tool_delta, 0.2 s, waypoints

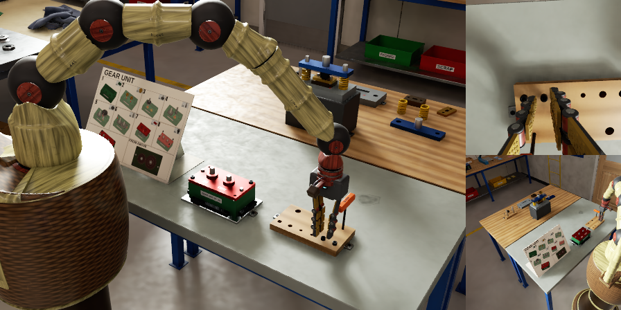R 249 925 1205, 0 100 0, -81 0 59, 22. Base. Camera 981, 0 50 87, 100 0 0

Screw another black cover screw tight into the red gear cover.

R500501500500501500500 B500500500
